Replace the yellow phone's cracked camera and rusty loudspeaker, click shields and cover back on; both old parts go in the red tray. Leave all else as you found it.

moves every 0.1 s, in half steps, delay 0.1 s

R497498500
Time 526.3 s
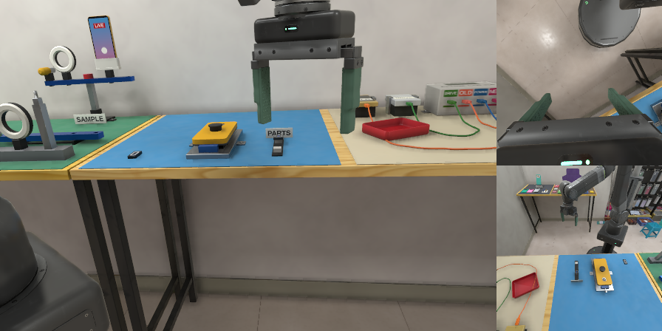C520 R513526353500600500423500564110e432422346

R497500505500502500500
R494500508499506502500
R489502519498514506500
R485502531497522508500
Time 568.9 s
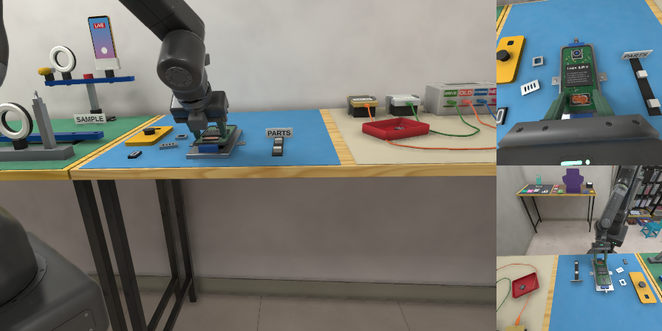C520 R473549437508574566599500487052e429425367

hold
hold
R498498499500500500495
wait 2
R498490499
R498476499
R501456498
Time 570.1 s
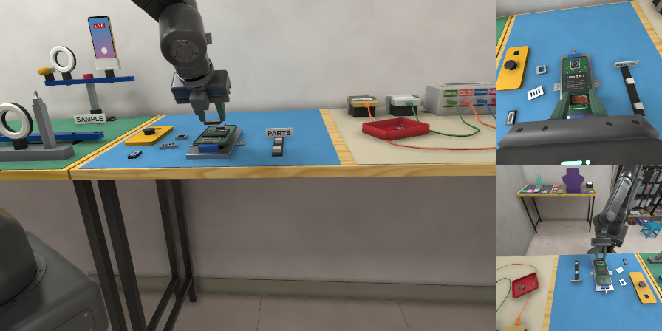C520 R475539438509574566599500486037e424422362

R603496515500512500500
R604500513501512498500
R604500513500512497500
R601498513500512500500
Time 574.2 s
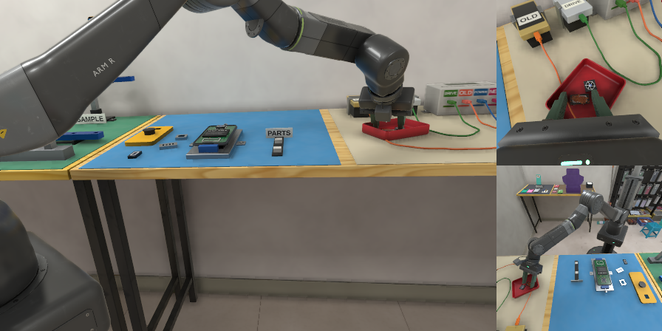C520 R584555452535574557585500448047e483474387

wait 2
R497486500
R497470500
R491446499498498499500
R481430499497494500500
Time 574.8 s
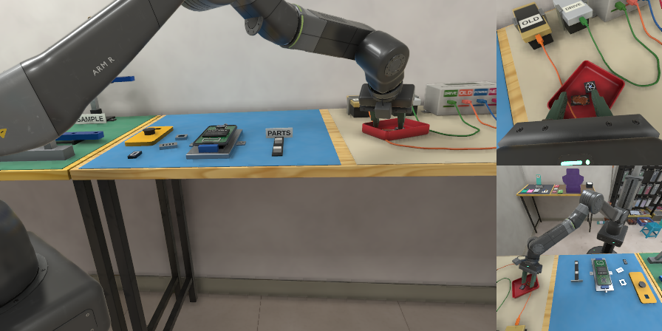C520 R584553452535574557585500448047e482473387

R455428497494486501500
R430438494490476500500
R413458494488470499500
R406482494487468501500
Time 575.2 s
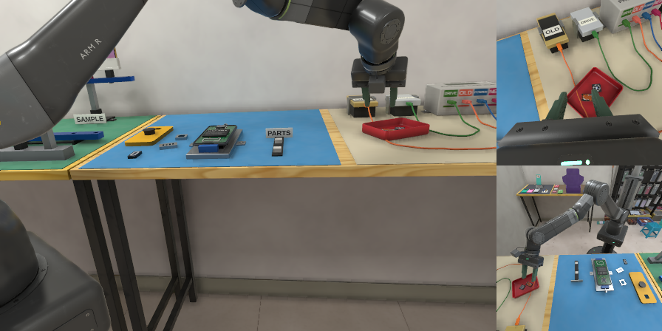C520 R575538452529577557590498457047e476462384

R404496493487466501500
R403500492487466501500
R403500492486466502500
R404500493486466502500
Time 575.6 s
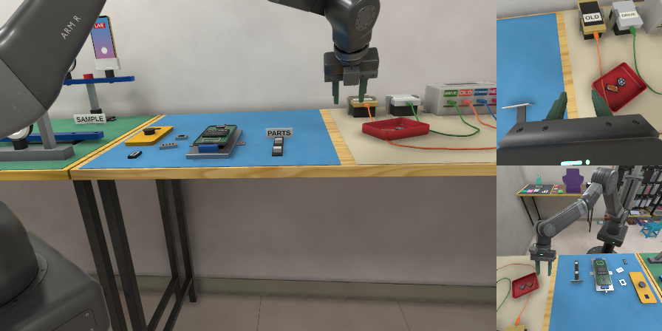C520 R554536450515582555598495481047e467451382

R405500491487466501500
R404500490487466501500
R404500490487468501500
R405500488487468501500
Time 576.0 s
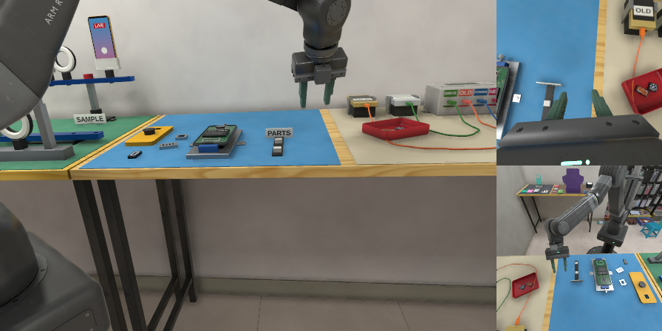C520 R533537448501587548600495508047e458444381

R407500490488466499500
R407500490488466499500
R407500490487466498500
R405498488488466496500
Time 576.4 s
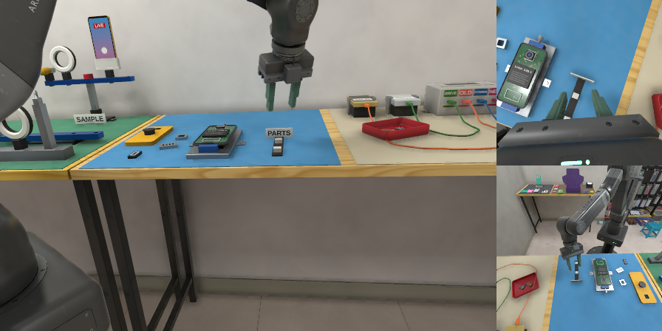C520 R512537446490592539594496533047e448438380

R407500490489468495500
R408500488490468493503
R409500489490466493500
R409498489490466493500
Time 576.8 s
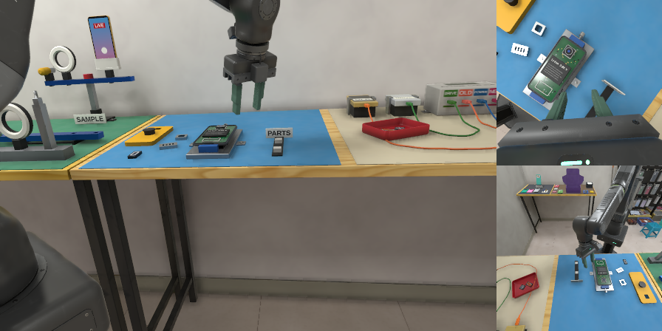C520 R494537444486595529584496554047e437432379

R409498489491468491500
R411500487491468491500
R412500489491466491500
R414498490493466490500
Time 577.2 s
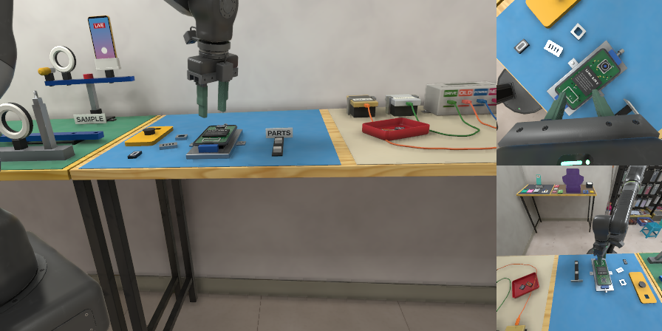C520 R472537442487598517565495576050e426427376

R412498489493468490500
R412500489493468490503
R412500489493466490500
R412500489494466491504
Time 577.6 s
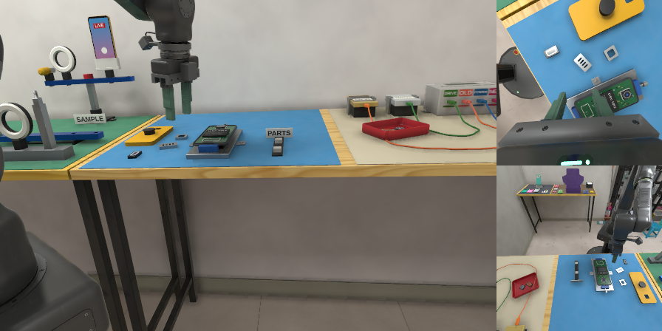C520 R452537440492599509543496590050e415424373

R414506490493468493500
R418516491491470491500
R436538493495476494500
R457554494498484496500
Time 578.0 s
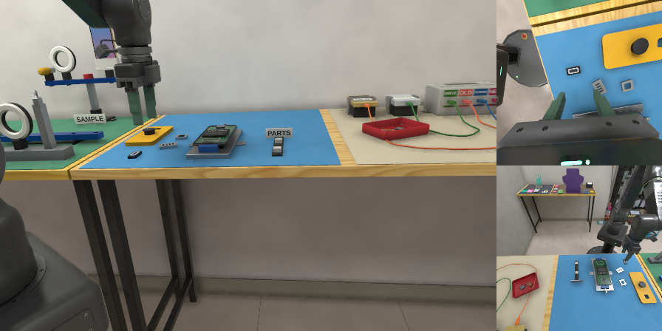C520 R433539438498600501519499598054e407422370

R481548496500492497500
R494532498
R500514497
hold
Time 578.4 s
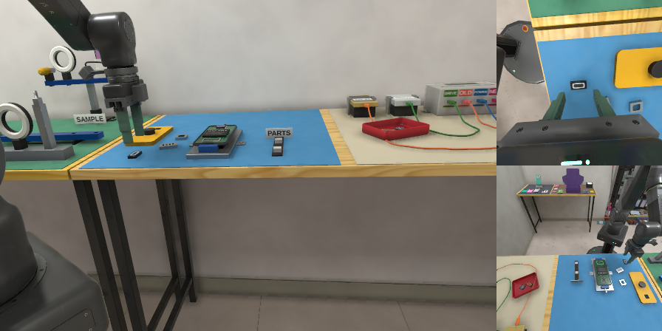C520 R427549437501600500511500599054e405424376

hold
hold
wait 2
R503500500
hold
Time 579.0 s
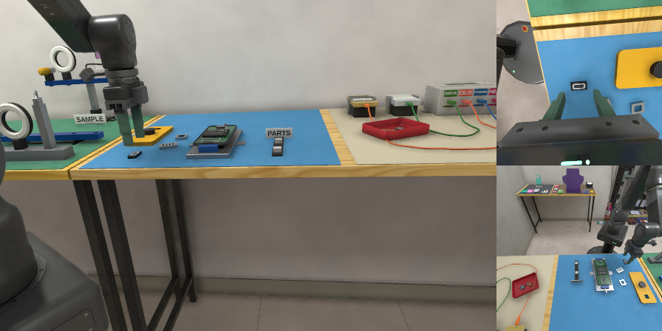C520 R427550437500600500512500599054e405424376

R502500497
hold
hold
hold
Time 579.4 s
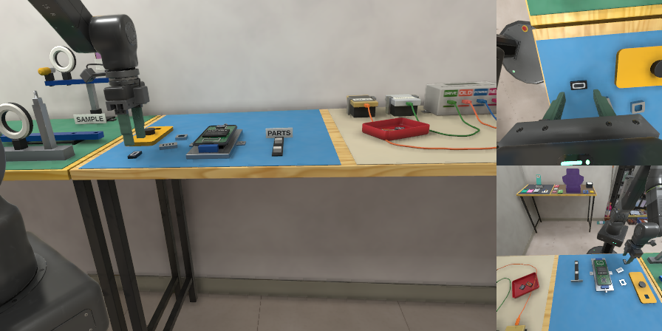C520 R428550437500600500512500599054e405424376

R496508499
R493516500
R491524499
R491530499500502500500
R496526499
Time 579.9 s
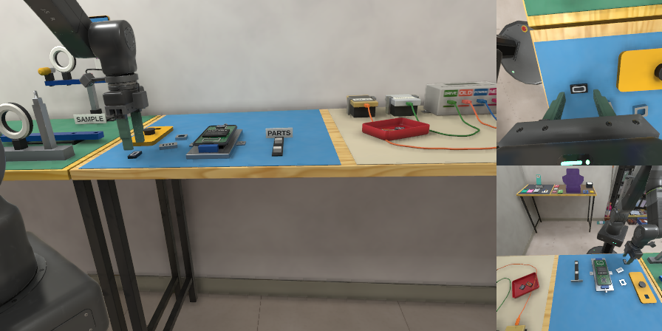C520 R427553437500600500512500599054e405425379

R498520499
hold
hold
hold
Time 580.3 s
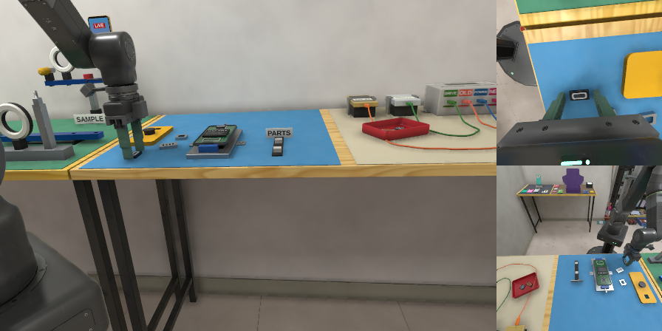C520 R426558437500600500512500599054e405427383

R500500500500500500479
hold
hold
hold
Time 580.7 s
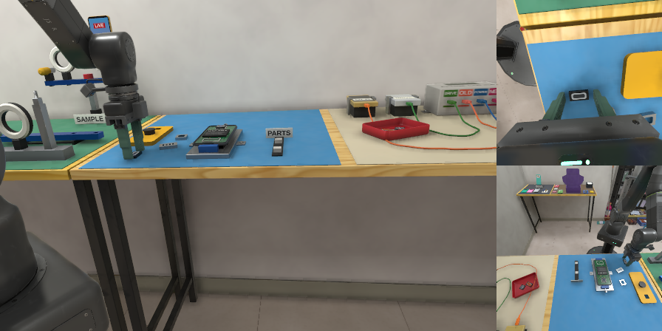C520 R426558437500600500512500599054e405427383

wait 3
R500498497500500500494
hold
R501500498
R501502498
hold
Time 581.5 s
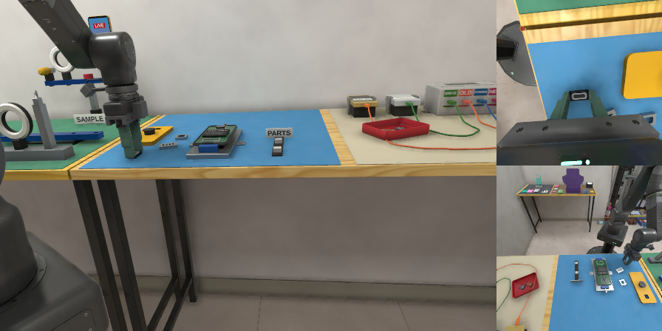C520 R426558437500600500512500599037e405427383

hold
R501488498
R501474498
R507452497500508500500
R517436497500516500500
R527444497500524500500
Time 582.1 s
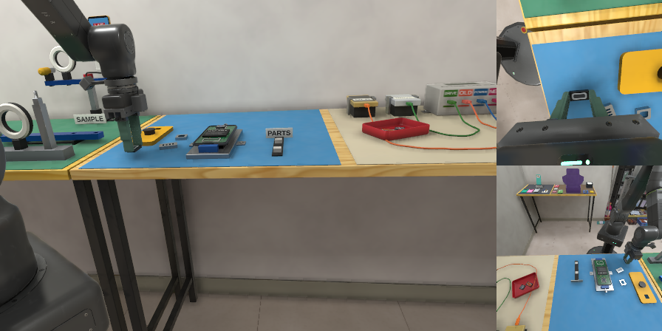C520 R426552437500600500515500599037e405425378

R534464497500532500500
R537482500500536500500
R537492497500536500500
R537498497500536500500
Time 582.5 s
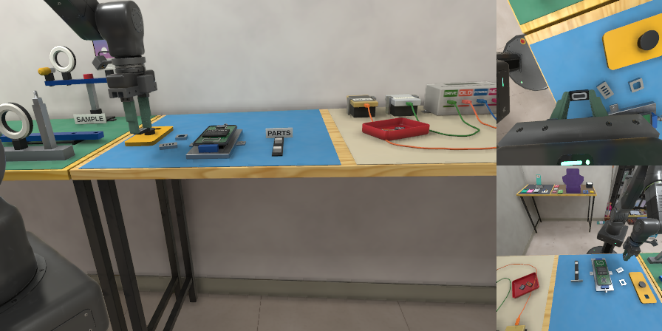C520 R433544437500600500537500593037e407423373

R537498497500536500500
R537500497500536500500
R537500497501536498500
R537498500501534498500
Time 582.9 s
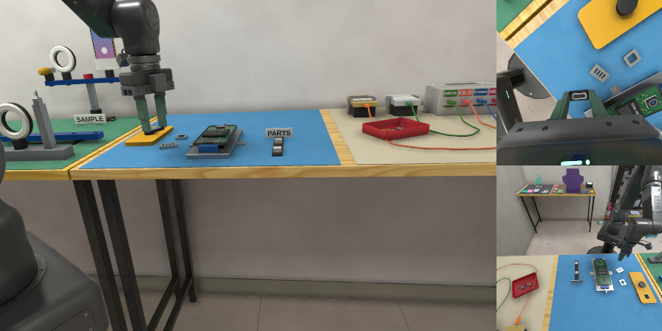C520 R442543436499600500561501579037e410424374

R537498500500534500500
R537500497498536499500
R537500497498536499500
R537498497500536500500
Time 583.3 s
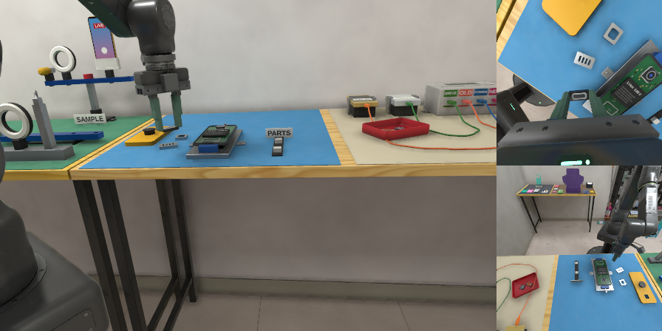C520 R450543436500600500580500559037e414425376

R537498497501536498500
R537498497501534498500
R536500498500534500500
R536500498500536500500
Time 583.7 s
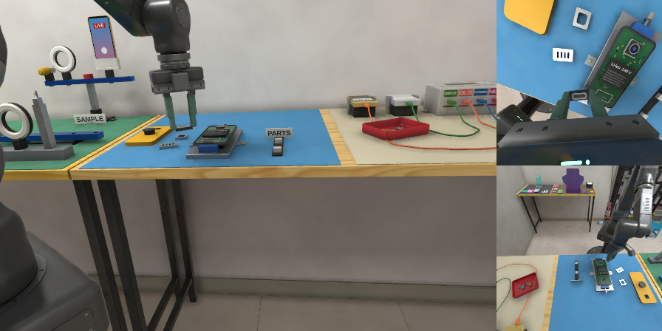C520 R458543436500600500594500535037e417426377

R537498497500536500500
R535498496500536500500
R535500496501536498500
R533508499501532498500
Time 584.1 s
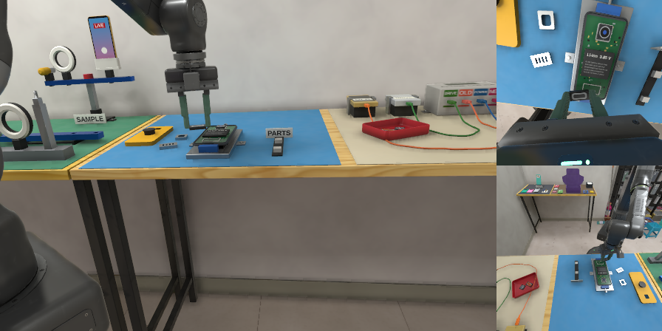C520 R467543436500600500600501508037e421427379

R528516498500526500500
R517522497500516500500
R507522497
R500512497500502500500
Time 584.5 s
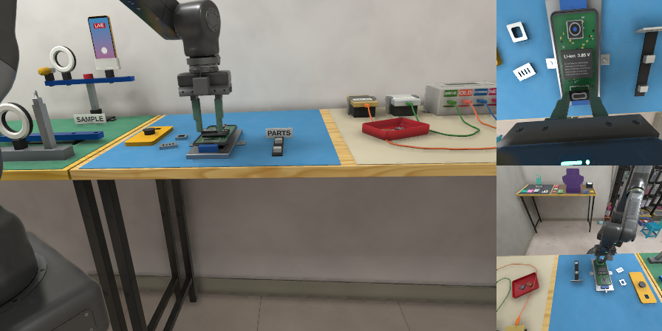C520 R472546436500600500599500489037e425429382

hold
hold
hold
hold
R498504499
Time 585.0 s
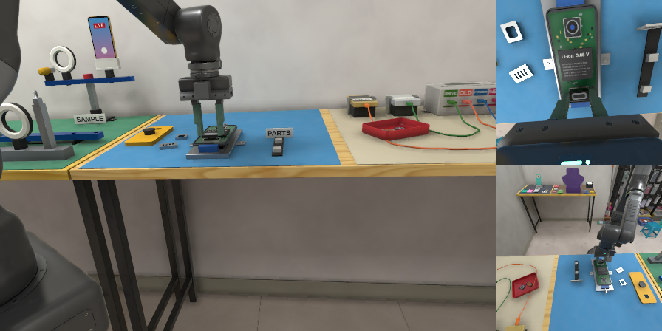C520 R473549436500600500599500487037e426430383

R498510499
R498512499
R498510499
R500506497
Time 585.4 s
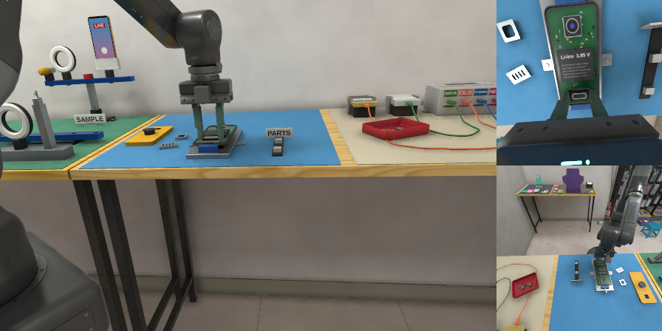C520 R473551436500600500599500487037e426431384

hold
hold
R500508497
R500512497
R498514499
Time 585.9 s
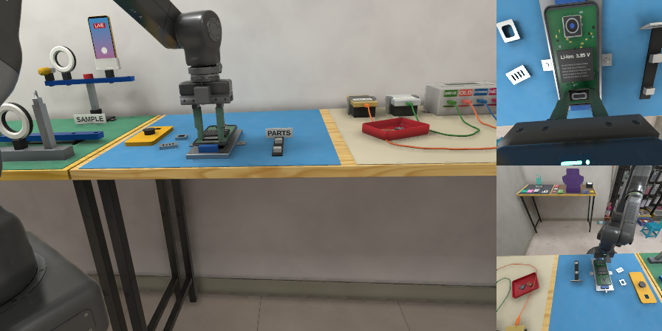C520 R473551436500600500599500487037e427431384

R498518499
hold
hold
R500514497500500500507
R498510499500500500510
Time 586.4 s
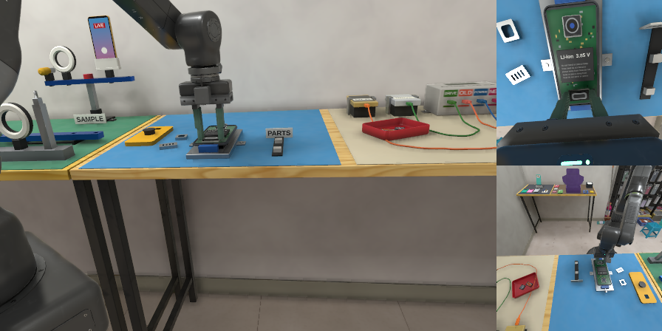C520 R473551436500600500599500487037e427431385

R500506500
R500502500500500500513
hold
R500494497
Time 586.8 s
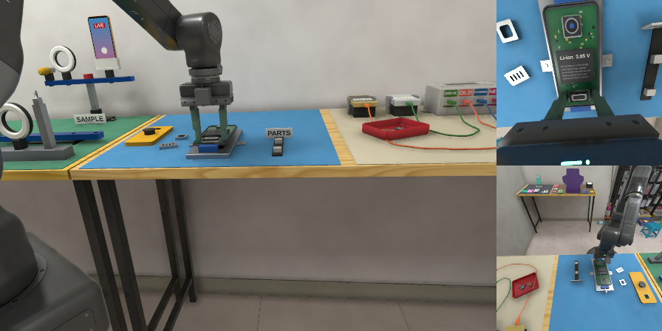C520 R473552436500600500599500487050e427431385

R500486497
R497476498
R488466503509496501500
R477462511517492500503
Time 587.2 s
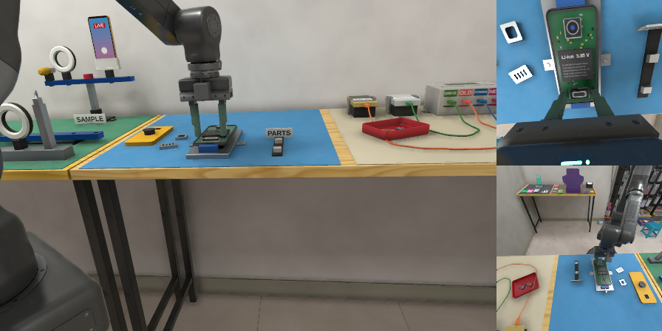C520 R472548436500600501599500487050e426430383

R468474514524490500500
R460490518530488502505
R459498520533486502500
R459498520533486502500
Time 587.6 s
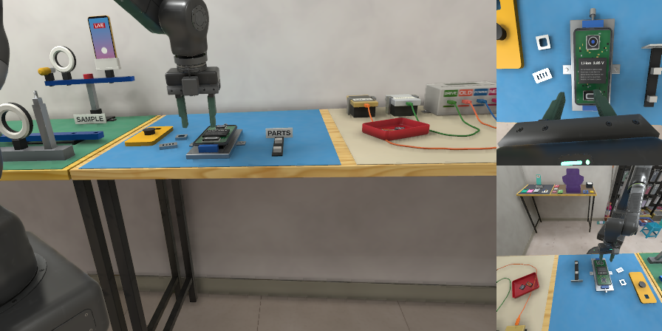C520 R465544440498598521600503496055e421426375

R458496521533488502500
R458496521533488502503
R457496518530486502500
R458496517530486502500
